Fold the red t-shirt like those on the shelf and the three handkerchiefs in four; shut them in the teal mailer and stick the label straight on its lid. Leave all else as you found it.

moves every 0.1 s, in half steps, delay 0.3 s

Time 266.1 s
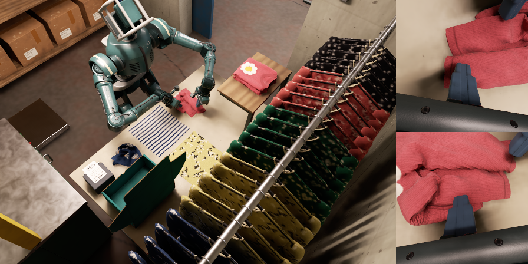C557 R486868531549582530574479436000e407815462 L511862527475597498458491591000e527817603

R501510502 L482508489508464501500
L491506492506478500500
R502502499
hold
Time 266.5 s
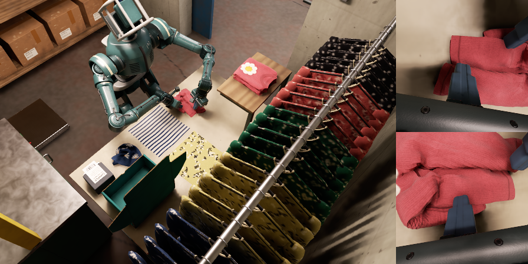C557 R486871532549582530574479436000e407817463 L507864524476597498435485575000e526818600

R500500500
hold
hold
R500502503
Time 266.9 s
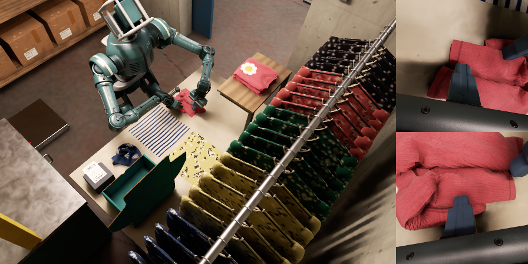C557 R487871532549582530574479436000e407817463 L506865524476597498431484570000e525818600

hold
R501504502
hold
R501502502
R501502502
R501504502
